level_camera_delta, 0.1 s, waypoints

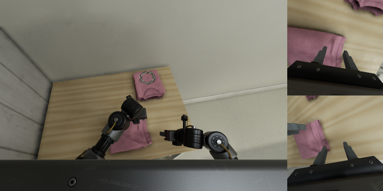R 125 731 212, -35 88 34, 94 34 9, 52. L -33 732 297, 8 98 16, 99 -10 12, 52. Base. Head 0 58. Camera 827, 0 85 53, 100 0 0

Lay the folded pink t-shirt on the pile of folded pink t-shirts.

R461505491502496491500 L510504513496497507500 B500500500 E502500
